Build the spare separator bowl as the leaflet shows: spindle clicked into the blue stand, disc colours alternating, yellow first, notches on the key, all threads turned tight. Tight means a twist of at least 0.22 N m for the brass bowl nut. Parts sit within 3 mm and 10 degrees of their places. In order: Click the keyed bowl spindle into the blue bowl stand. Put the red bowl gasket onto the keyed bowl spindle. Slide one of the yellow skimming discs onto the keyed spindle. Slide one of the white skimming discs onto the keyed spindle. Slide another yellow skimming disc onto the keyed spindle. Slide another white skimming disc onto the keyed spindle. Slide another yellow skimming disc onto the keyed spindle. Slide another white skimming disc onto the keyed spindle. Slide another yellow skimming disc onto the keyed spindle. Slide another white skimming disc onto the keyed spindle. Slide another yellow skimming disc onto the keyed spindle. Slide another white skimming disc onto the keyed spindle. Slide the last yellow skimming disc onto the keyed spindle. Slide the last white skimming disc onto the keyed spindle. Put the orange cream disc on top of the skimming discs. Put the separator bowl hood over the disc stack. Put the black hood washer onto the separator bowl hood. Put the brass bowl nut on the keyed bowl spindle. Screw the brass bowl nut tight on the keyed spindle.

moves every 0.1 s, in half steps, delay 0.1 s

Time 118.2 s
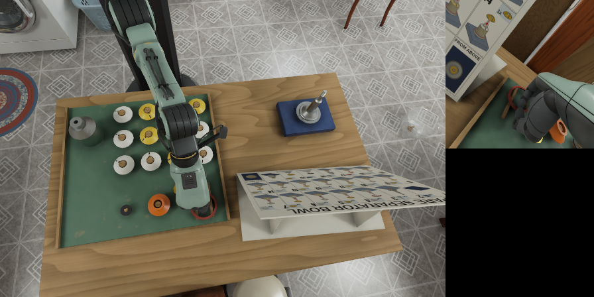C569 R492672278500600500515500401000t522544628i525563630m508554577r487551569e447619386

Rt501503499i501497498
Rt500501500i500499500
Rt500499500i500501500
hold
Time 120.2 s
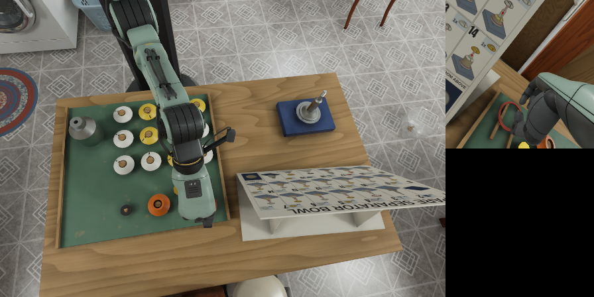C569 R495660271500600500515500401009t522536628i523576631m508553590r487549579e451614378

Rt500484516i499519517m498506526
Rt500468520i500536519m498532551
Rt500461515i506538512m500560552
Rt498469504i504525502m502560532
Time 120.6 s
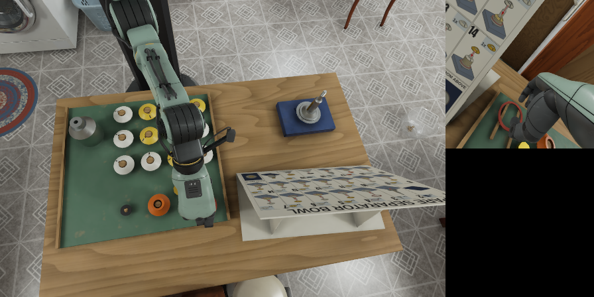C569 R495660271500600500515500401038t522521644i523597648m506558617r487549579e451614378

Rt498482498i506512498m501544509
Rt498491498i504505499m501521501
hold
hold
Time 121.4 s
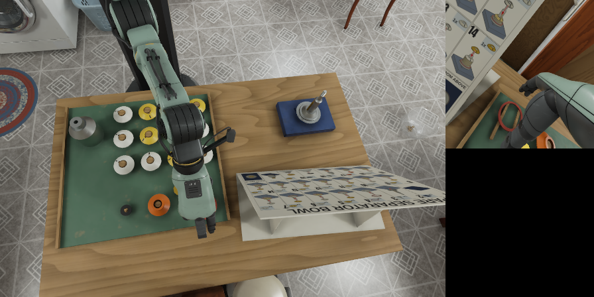C569 R495660271500600500515500401115t520487647i531626649m508626650r487549579e450614378

R500506498490500498500t500512501i500491500m500493499
R500510498490500498500t500512501i500492499m500490500
R500512500t500509500i500495498m500489500
R500514502t499503500i500499499m500489500
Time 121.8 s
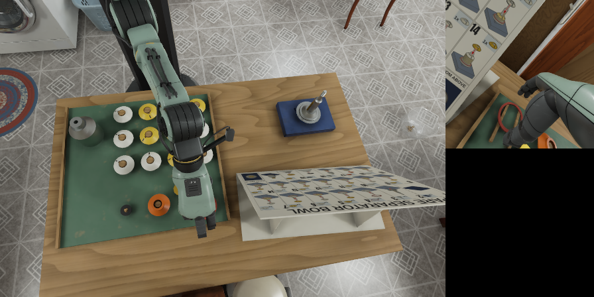C569 R495661271501600495515495401098t520499649i531613651m508619650r487549579e450616380

R500516500t500502500i500498500m500495500
R500522500t499500500i500499500m500501500
R500526500t500504500i500497500m500501500r500500499
R498526500t500500499i500499500m500498500r500500501
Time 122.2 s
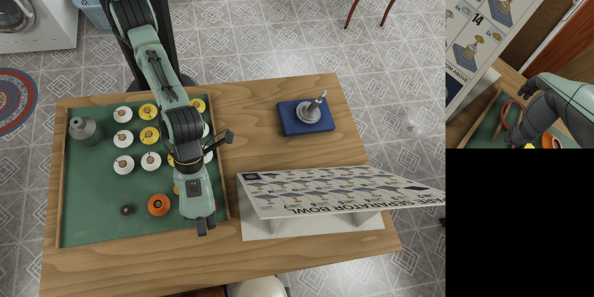C569 R495666271501600495515495401088t519503649i531610650m508611650r487549579e450616381

R498518500t500501500m500498500
R500512500t500499500m500499500r500500501
R500512502i500499500m500499500
R500512502
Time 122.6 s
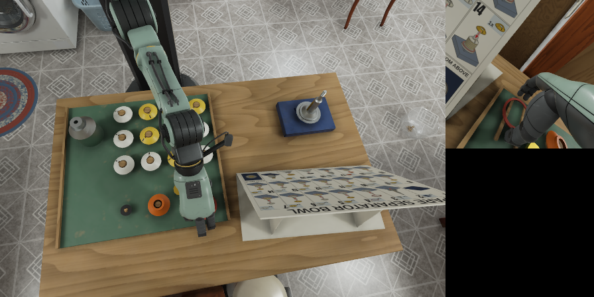C569 R495669271501600495515495401086t519504649i531610650m508609650r487549580e449616381

hold
hold
R500506502502500502500
R500502502t501504500i500496500m500496500
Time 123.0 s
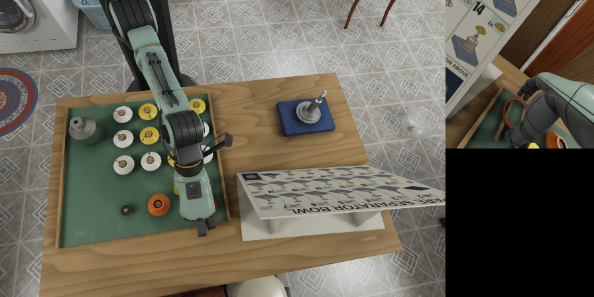C569 R495669271501600496515496401085t519504649i531609650m508609650r487549580e450616380

R500500500500500500500t500507500i500493500m500492500
R500500502500500500500t500510500i500490500m500490500
Rt500501500i500499500m500499500
R500500500t500504500i500498500m500498500r500500498
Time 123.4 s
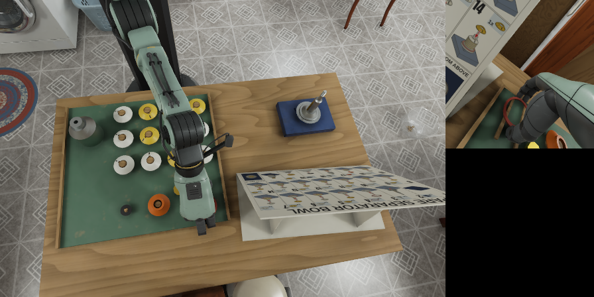C569 R495669271500600497515497401071t519511649i531601650m508600650r487549580e450615380

Rt500508500i500497500m500497499r500500496
Rt501511500i500495500m500495499
Rr500500496
Rt501510500i500494500m500495500r500500497
Rr500500497
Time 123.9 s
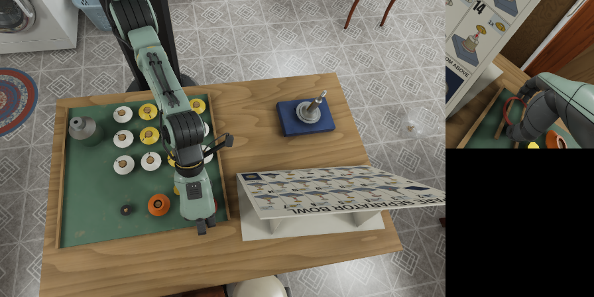C569 R495669271500600497515497401069t519513649i531600650m508600650r487549576e450615380

R500500500t500510499m500494499r500500497
Rm500495499r500501497
hold
Rr500501497
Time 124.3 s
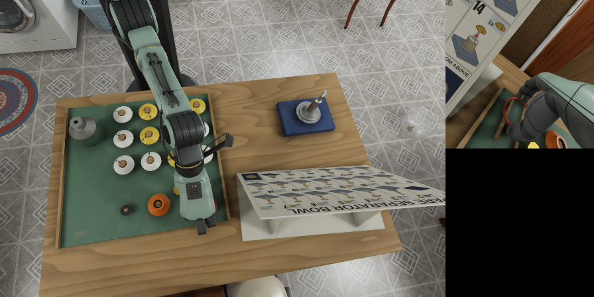C569 R495669271500600497515497401068t519512649i531600650m508599650r487549572e450615380

hold
hold
R500496500i499495500r500501498
R500488500
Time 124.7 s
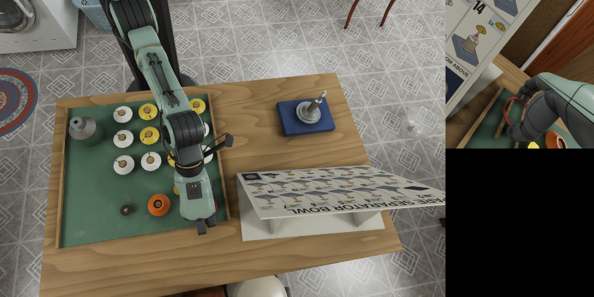C569 R495669271500600497515497401068t519512649i531600650m508599650r487550569e450615380

R500468500
R501452504
R509452520
R518462539
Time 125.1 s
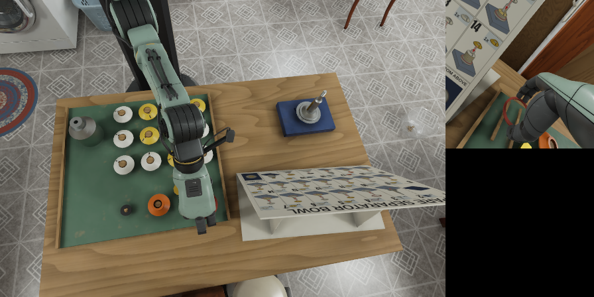C569 R495661272500600497515497401068t519512649i531600650m508599650r487551567e450615380

R529470559
R536470577502500500500
R542470590
R544470592
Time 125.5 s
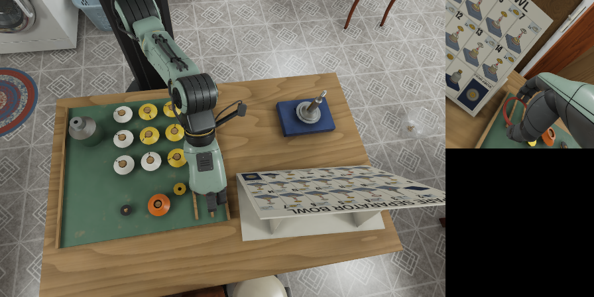C569 R502654286501600497515497401068t519512649i531600650m508599650r487551567e451619387

R548468593
R550468591
R557468586504500501500
R564466581
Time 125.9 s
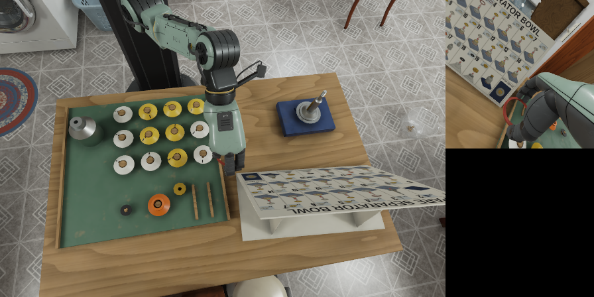C569 R513647306501600497515497401068t519512649i531600650m508599650r487551567e452622397

R571464576
R578466571
R583464564
R588464557504498501500
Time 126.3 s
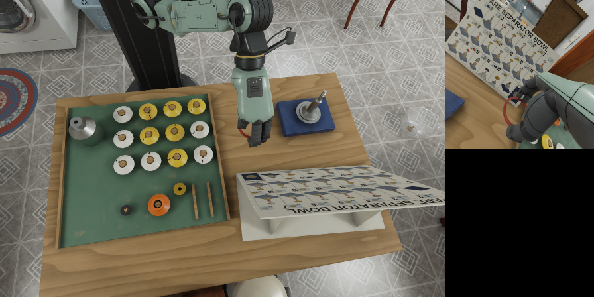C569 R529639322501600498515498401068t519512649i531600650m508599650r487551567e459622401

R591466551
R591466549
R594466547502500500500
R594468545
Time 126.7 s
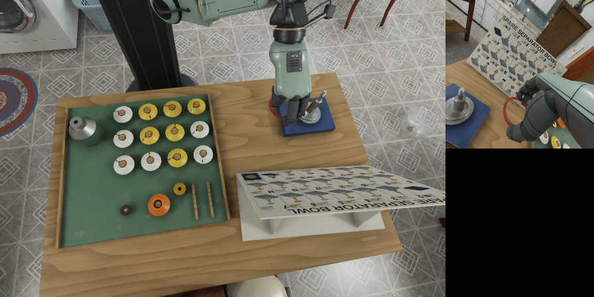C569 R549631333500600499515499401068t519512649i531600650m508599650r487551567e472616401

R595478542
R594488535
R583498527
R564508520
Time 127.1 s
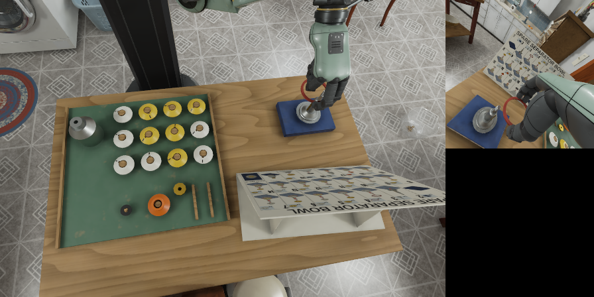C569 R570627342499600499515500401068t519512649i531600650m508599650r487551567e487607402

R539530512
R519550505t502510500r500501500
R506570501
R500584500
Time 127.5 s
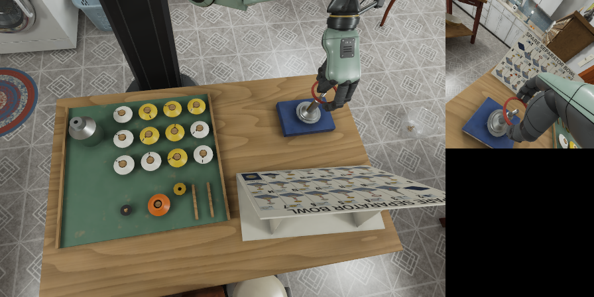C569 R578635344499600500515500401068t520512649i531600650m508599650r487551567e492603403

R498588500
R498584500
R498568500
R498552500t499510499
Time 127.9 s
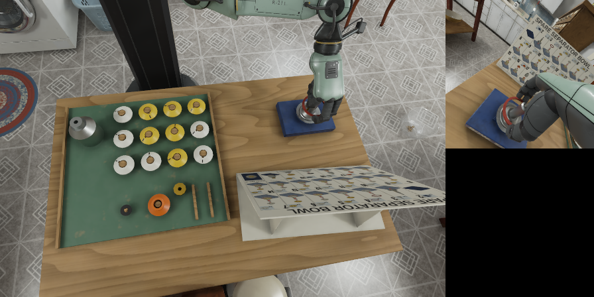C569 R578654344499600500515500401068t520512649i531600650m508599650r487552567e489606404

R498528500
hold
hold
hold
hold
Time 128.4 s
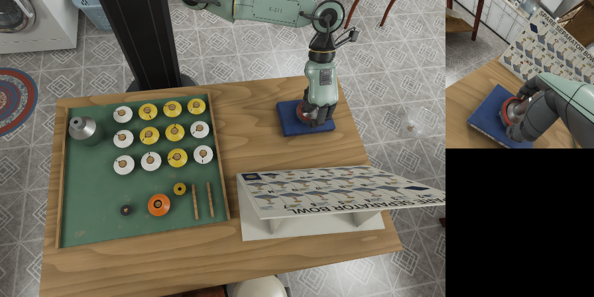C569 R578659344500600500515500401068t519512649i531600650m508599650r487552567e488607404

Rt500505500i500497500m500498500
R500498500502502500500t501500500i500500501m500499500
Rt500499500i500501500m500501500
R500500500500498500500
Rt500499500i500501500m500501500
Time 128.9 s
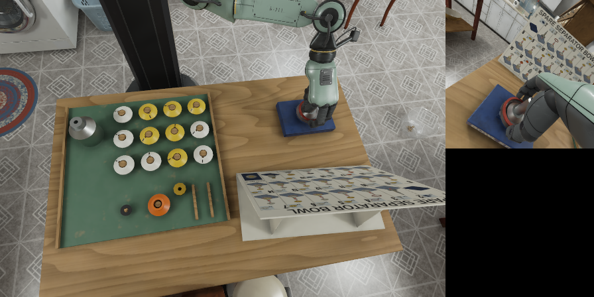C569 R578659344500600500515500401070t520511649i531601651m508600650r487552567e489607404

R500494500i500502500m500502500
R500468500t500496500i500504500m500504500
R500438500r500500501
R500414500r500498505
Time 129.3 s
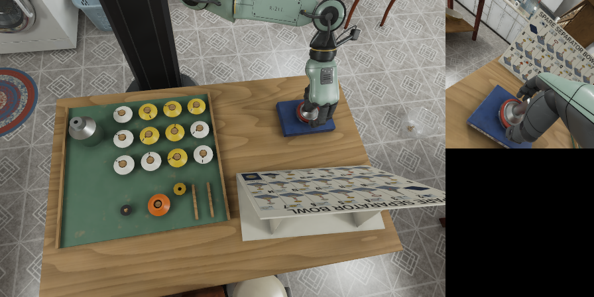C569 R578656344500600500516500401074t520510649i531603651m508602650r487552567e488607404

R498402500t500499500r500497508
R498408500r500497508
R494422497r500499506
R481444491500498502500r500500504
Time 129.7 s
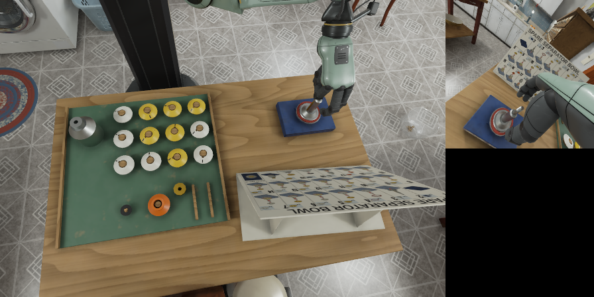C569 R577637344501600500516500401079t520507649i531605650m508605650r487549575e491604403

R464466484500496500500r500500503
R439488476500494500500
R420502469502490502500
R408516465502488502500
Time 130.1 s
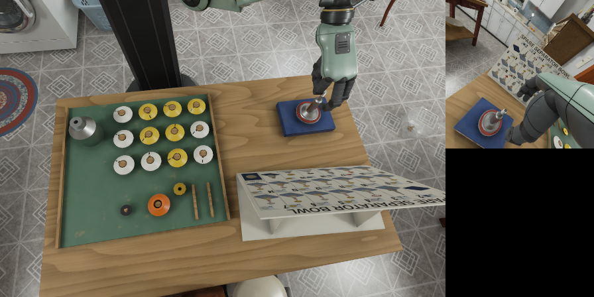C569 R572628342501600499518499402079t520507649i531605650m508605650r487548579e487607402

R405526462500488500500
R403534462500488500500
R403536462500488500500
R405536462500488502500
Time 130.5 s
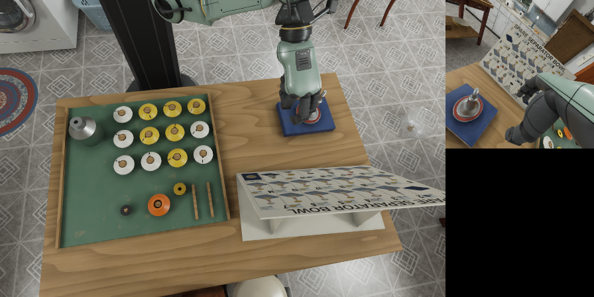C569 R549633333500600500528500404079t520507649i531605650m508605650r487548579e471616401

R405536462500488502500
R405536462500488500500
R405534462500488500500
R405534462500488500500
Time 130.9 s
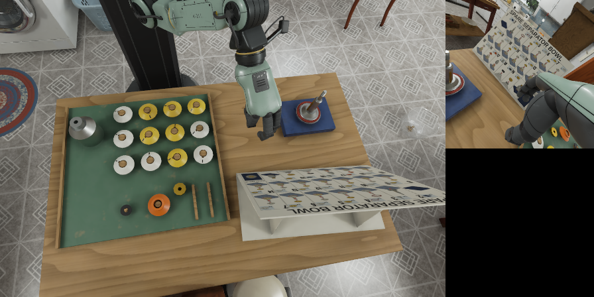C569 R528641325500600500537500407079t520507649i531605650m508605650r487548579e455623403

R405536462500490500500
R405536462500490500500
R405536462500488502500
R405534462500488502500
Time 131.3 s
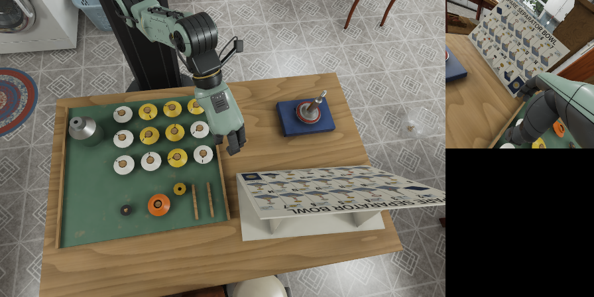C569 R507649317501600500546500411079t520507649i531605650m508605650r487548579e443626406

R405534462500488500500
R410534465500490500500
R418530469500490502500
R435522475498492502500
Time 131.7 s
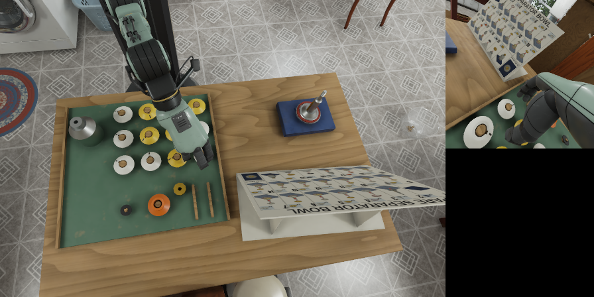C569 R488655310501600500553500415079t520507649i531605650m508605650r487548579e436627407

R456516483498494500500
R477510492
hold
hold
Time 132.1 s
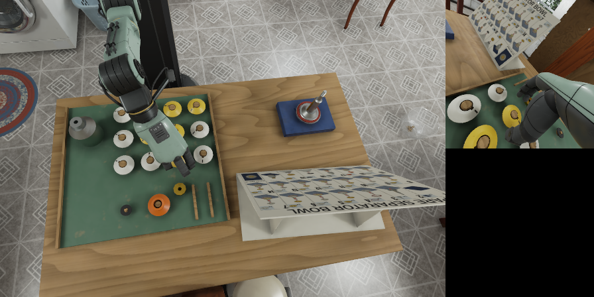C569 R476660305501600500558499418079t520507649i531605650m508605650r487548579e433628407

hold
hold
R500500502t500502500m500498500
R498504502t500505500i500497499m500495500
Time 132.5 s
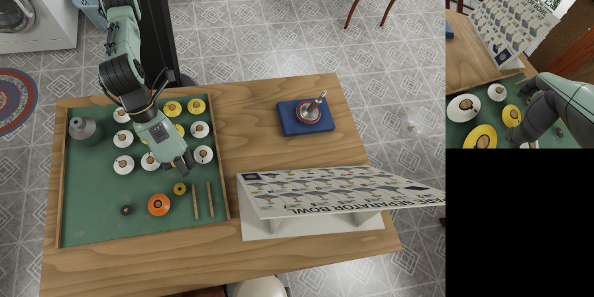C569 R475660305500600500558500418079t520507649i531605650m508605650r487548579e433628407

R498516502t500505500
R500526502t500505500i500496500
R500528500t500501500i500499500
R500524500t500506500i500496500m500497500r500500499
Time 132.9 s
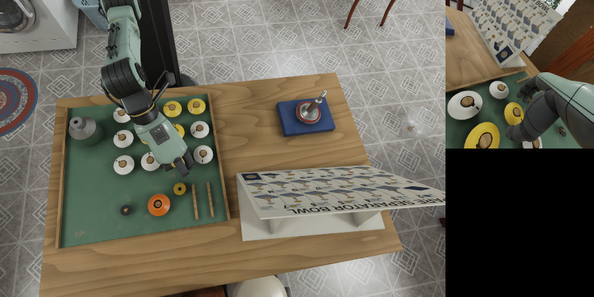C569 R475664306500600500558500418070t520512649i531602650m508600650r487548579e433628408

R500514500t500501500i500499500m500499500r500500501
Rt500507500i500496500m500497500r500500499
Rt500498500i500499500m500501500r500500501
hold
Rt499500500i500498500m500498500
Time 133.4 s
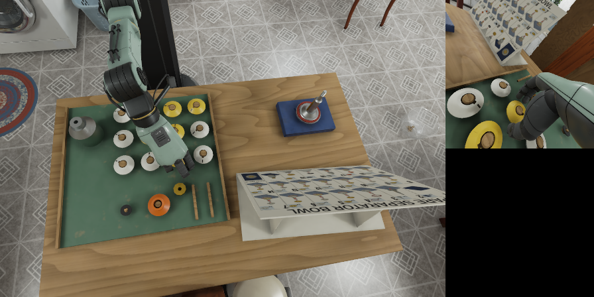C569 R475667306500600500558500418062t520517649i531598650m508598650r487548579e433628409

Rt500506500i500495500m500494500
R500502500t500510500i500491500m500490500
Rt500504500i500495500m500495500
Rt500504500i500495500m500495500
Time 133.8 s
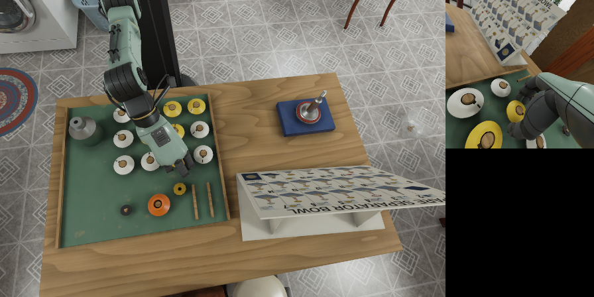C569 R475667305500600500558500418058t519518649i531595650m508595650r487548580e433628409

Rt500502500i500499500m500499500
Rt500508499i500497500m500496499r500500497
Rt501515497i499495499m500494498r500500496
Rt501516497i499494499m500493498
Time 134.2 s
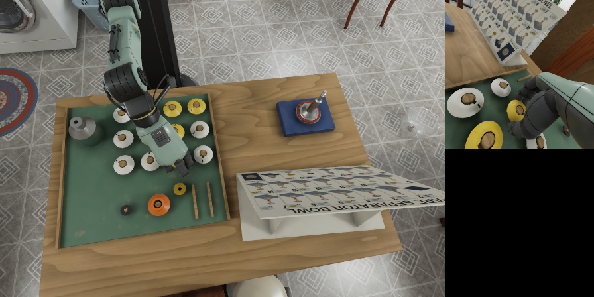C569 R475667306500600500558500418051t519521649i531591650m508591650r487548578e433628409

Rt501516497i499492499m500491498r500500496
hold
Rt501515498r500500497
Rr500501497
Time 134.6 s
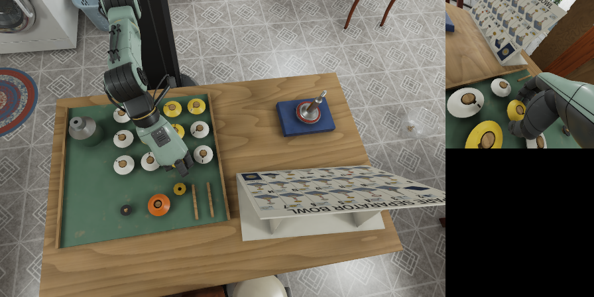C569 R475667306500600500558500418049t520522648i531590650m508590650r487548574e433628409

hold
R500496500r500501497
R500488500
R500468500t501516497r500501497
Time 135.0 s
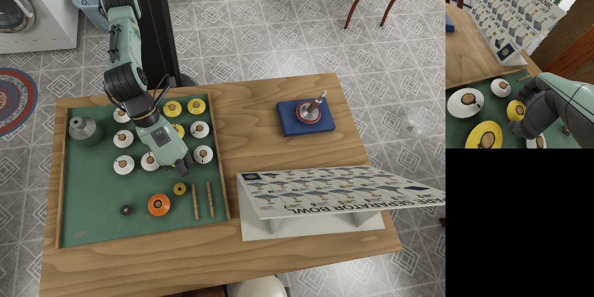C569 R475666306500600500558500418049t520521649i531590650m508590650r487550571e433628409

R504452503
R519452509
R538462514502502500500r500501499
R563466522
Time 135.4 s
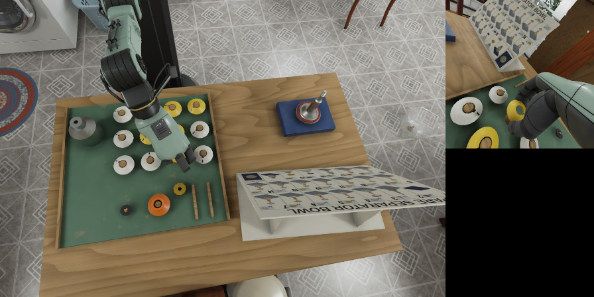C569 R478657307500600500557499418049t520522649i531590650m508590650r487550568e434628408

R580468529500504500500
R590468535
R595468538500502500500
R597466538502504500500
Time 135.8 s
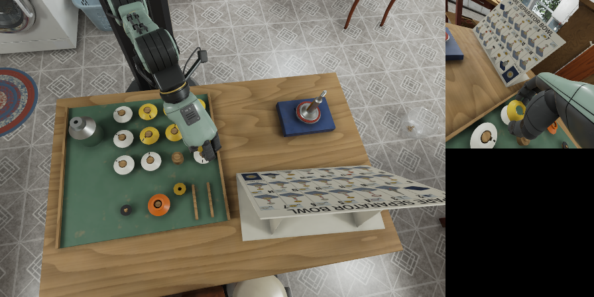C569 R493651312500600500555500417049t520522649i531590650m508590650r487551568e438627406

R598464536
R596466536500502498500
R595466538500504498500
R595466538
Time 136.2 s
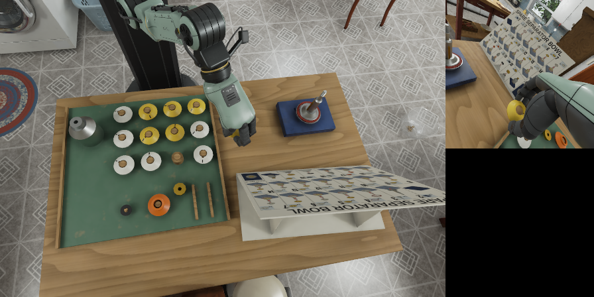C569 R515643320500600500553500415049t520522649i531590650m508590650r487551568e447625403

R595466538500502500500
R598466536500504500500
R598464536
R595464538500502498500
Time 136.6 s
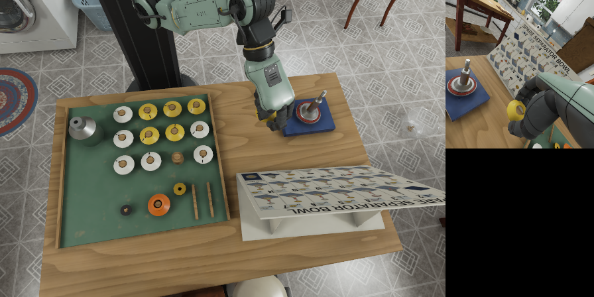C569 R539635329500600500550500414049t520522649i531590650m508590650r487551568e460621400

R595466538500504498500
R597470538
R595476538500502500500
R590488535500504500500
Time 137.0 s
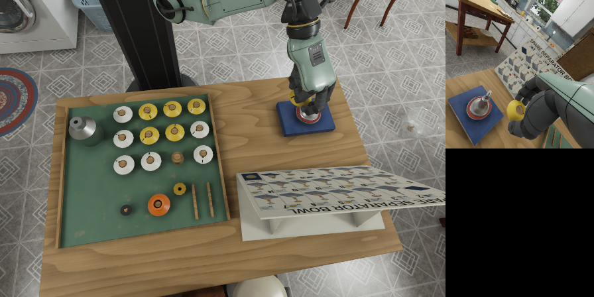C569 R560628337500600500548500412049t520522649i531590650m508590650r487551568e475614399

R580498531
R559512524
R538528514
R519546507500502498500
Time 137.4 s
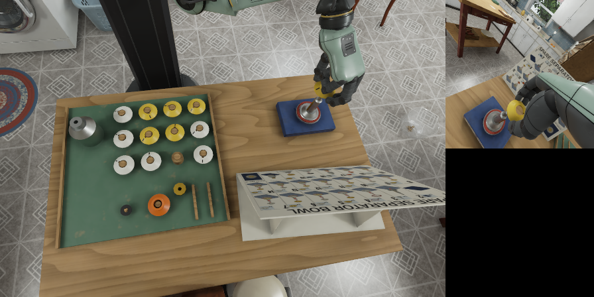C569 R576629343499600500547501412049t520522649i531590650m508590650r487551568e486607400

R506558503
R500558500
R498546500
R498526500
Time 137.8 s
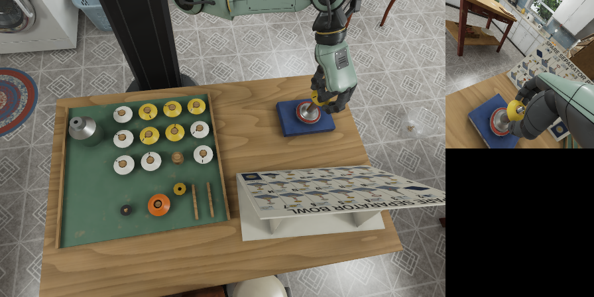C569 R578641344499600501546501411049t520522649i531590650m508590650r487551568e485608402

hold
hold
hold
R500500500
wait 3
R500506500500492500500
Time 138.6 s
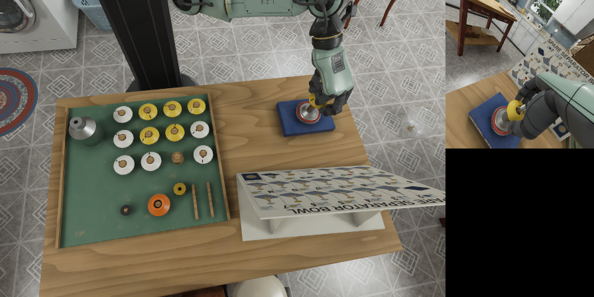C569 R578643344500600500546500411049t520522649i531590650m508590650r487551568e484609402

R500514502498488500500
R500512502500504500500
R500506500500520500500
R500504500500504500500
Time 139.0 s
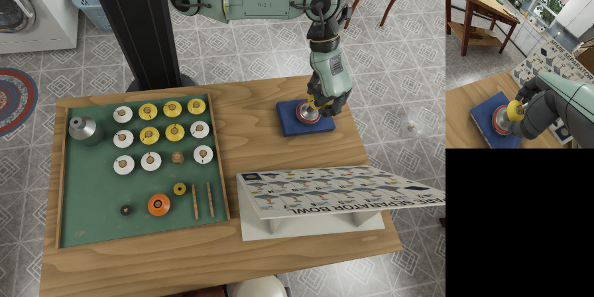C569 R578645344500600500548500412049t520522649i531590650m508590650r487551568e483610403

R500504500500484500500t500516498
R498504500500498500500
R498506500500516500500
R500504500500502500500
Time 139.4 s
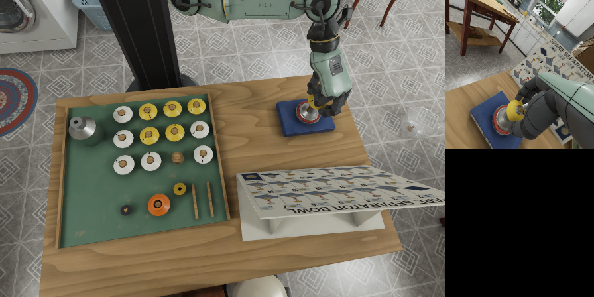C569 R578646344500600500547500412049t520521649i531589650m508589650r487551568e483610403

R500502500500482500500
R500502500500490500500
R498508500500506500500
R500528500500508500500
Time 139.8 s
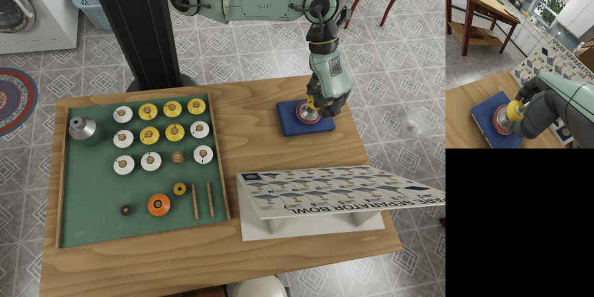C569 R578646344500600500550500413049t519521649i531589650m508589650r487551568e483610403

R500552500
R500556500
R498546500
R498526500
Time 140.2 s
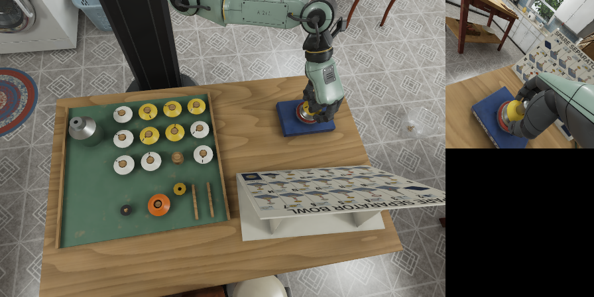C569 R578656344499600500546501411049t519521649i531589650m508589650r487551568e482611403

hold
hold
Rt500512498i499495499m500495499
R500500500500502500500t500504500i500498500m500498500
